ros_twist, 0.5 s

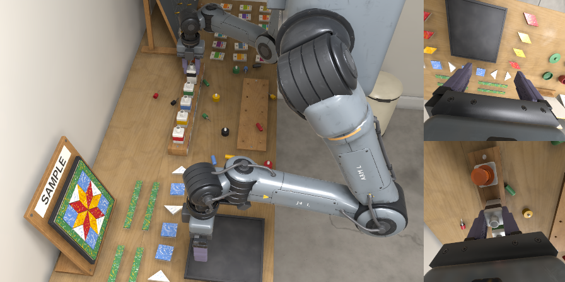R 363 -472 90, 0 -1 -100, -100 0 0, 35. L 220 290 209, 0 0 -100, 0 100 0, 94. Base. Camera 146 804 1119, 7 -67 -74, -99 -11 0

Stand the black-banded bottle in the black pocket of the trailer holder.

right_twist: {linear: {x: -0.001, y: 0.001, z: -0.010}, angular: {x: 0.00, y: 0.00, z: 0.00}}
right_gripper: {position: 0.000}
left_twist: {linear: {x: 0.000, y: 0.000, z: 0.000}, angular: {x: 0.00, y: 0.00, z: 0.00}}
left_gripper: {position: 0.094}
cmd_vel: {linear: {x: 0.000, y: 0.000}, angular: {z: 0.000}}
